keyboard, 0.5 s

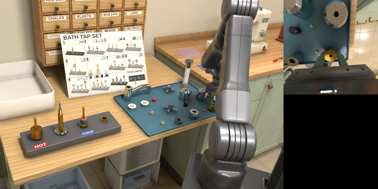R 413 727 1183, 0 100 0, 86 0 51, 40. Camera 760, 5 51 86, 100 -9 0

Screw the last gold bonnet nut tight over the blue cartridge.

> a25 r35 s10 q3 x10
